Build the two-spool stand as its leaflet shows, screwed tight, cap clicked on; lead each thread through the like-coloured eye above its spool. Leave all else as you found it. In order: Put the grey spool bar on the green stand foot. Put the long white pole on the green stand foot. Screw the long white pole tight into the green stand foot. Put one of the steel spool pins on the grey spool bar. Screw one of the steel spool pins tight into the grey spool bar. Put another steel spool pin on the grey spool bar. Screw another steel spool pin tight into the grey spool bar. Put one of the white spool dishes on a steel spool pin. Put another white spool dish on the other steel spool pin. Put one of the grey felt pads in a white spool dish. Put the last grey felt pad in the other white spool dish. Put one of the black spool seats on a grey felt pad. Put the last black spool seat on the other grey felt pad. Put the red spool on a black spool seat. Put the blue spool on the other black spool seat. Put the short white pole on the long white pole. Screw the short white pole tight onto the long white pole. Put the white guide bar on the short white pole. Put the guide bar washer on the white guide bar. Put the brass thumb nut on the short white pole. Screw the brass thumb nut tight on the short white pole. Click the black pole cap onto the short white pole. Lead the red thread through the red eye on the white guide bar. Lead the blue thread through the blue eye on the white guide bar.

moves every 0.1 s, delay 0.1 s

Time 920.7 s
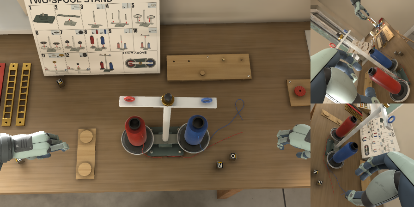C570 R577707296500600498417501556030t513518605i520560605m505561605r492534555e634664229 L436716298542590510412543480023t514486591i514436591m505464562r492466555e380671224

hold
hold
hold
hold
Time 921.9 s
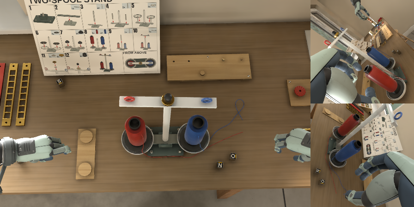C570 R577716295500600499417501556030t513518605i520560605m505561605r492534555e634673229 L436724297542590510412543480023t514486591i514436591m505464562r492466555e380679224

R500523498e500521500 L501523498e500521501
R500520498e500520500 L500520498e500521501
R500519499e500520501 L500520499e500521501
R500520499e500521501 L500520499e500521501
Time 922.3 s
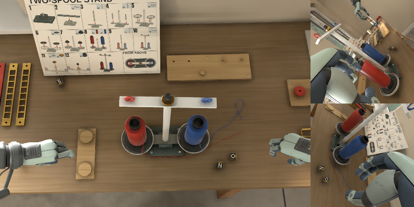C570 R577724295500600499417500556030t513518605i520560605m505561605r492534555e634680229 L436733297542590510412543480023t514486591i514436591m505464562r492466555e380686224

R500521499e500520501 L500520499e500521501
R500519499e500520500 L500518499e500521500
R500512499e500516501 L500512499e500519500
hold
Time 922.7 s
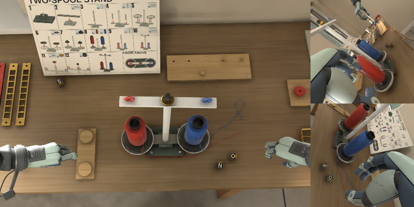C570 R577732295500600499417501556030t513518605i520560605m505561605r492534555e634689229 L436741297541590510412543480023t514486591i514436591m505464562r492466555e380695224

L500500499
hold
hold
hold
